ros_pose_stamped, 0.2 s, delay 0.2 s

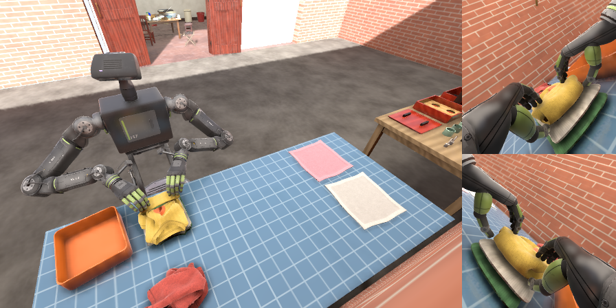R 436 -99 854, 55 30 -78, 68 37 63, 45, tips 15 17 124, 21 77 125, 4 77 125, -13 77 121, -28 79 109. L 432 30 859, 55 -31 -78, -68 38 -63, 46, tips 15 -16 124, 21 -77 125, 4 -77 125, -13 -78 122, -28 -79 109. Base. Camera 1053 -19 1607, -65 35 -68, 48 88 0
right_pose: {position: {x: 0.4358, y: -0.0986, z: 0.8540}, orientation: {x: 0.484, y: 0.809, z: 0.288, w: 0.170}}
right_gripper: {position: 0.0454}
right_thumb: {thumb_x: 0.0151, thumb_y: 0.0169, thumb_z: 0.1245}
right_index: {index_x: 0.0209, index_y: 0.0774, index_z: 0.1253}
right_middle: {middle_x: 0.0041, middle_y: 0.0773, middle_z: 0.1252}
right_ring: {ring_x: -0.0125, ring_y: 0.0772, ring_z: 0.1214}
right_little: {little_x: -0.0278, little_y: 0.0792, little_z: 0.1090}
left_pose: {position: {x: 0.4321, y: 0.0304, z: 0.8590}, orientation: {x: -0.474, y: 0.815, z: -0.289, w: 0.167}}
left_gripper: {position: 0.0462}
left_thumb: {thumb_x: 0.0147, thumb_y: -0.0161, thumb_z: 0.1241}
left_index: {index_x: 0.0212, index_y: -0.0773, index_z: 0.1252}
left_middle: {middle_x: 0.0038, middle_y: -0.0773, middle_z: 0.1254}
left_ring: {ring_x: -0.0127, ring_y: -0.0776, ring_z: 0.1215}
left_little: {little_x: -0.0275, little_y: -0.0794, little_z: 0.1092}
base: {forward: 0.0000, left: 0.0000, turn_left: 0.000}

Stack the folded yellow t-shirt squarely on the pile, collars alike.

right_pose: {position: {x: 0.4359, y: -0.0988, z: 0.8546}, orientation: {x: 0.485, y: 0.811, z: 0.281, w: 0.165}}
right_gripper: {position: 0.0475}
right_thumb: {thumb_x: 0.0153, thumb_y: 0.0150, thumb_z: 0.1246}
right_index: {index_x: 0.0210, index_y: 0.0779, index_z: 0.1255}
right_middle: {middle_x: 0.0046, middle_y: 0.0777, middle_z: 0.1249}
right_ring: {ring_x: -0.0121, ring_y: 0.0773, ring_z: 0.1213}
right_little: {little_x: -0.0270, little_y: 0.0794, little_z: 0.1092}
left_pose: {position: {x: 0.4329, y: 0.0313, z: 0.8600}, orientation: {x: -0.475, y: 0.819, z: -0.280, w: 0.161}}
left_gripper: {position: 0.0458}
left_thumb: {thumb_x: 0.0145, thumb_y: -0.0163, thumb_z: 0.1242}
left_index: {index_x: 0.0211, index_y: -0.0775, index_z: 0.1252}
left_middle: {middle_x: 0.0037, middle_y: -0.0776, middle_z: 0.1248}
left_ring: {ring_x: -0.0126, ring_y: -0.0778, ring_z: 0.1215}
left_little: {little_x: -0.0276, little_y: -0.0796, little_z: 0.1092}
base: {forward: 0.0000, left: 0.0001, turn_left: 0.000}
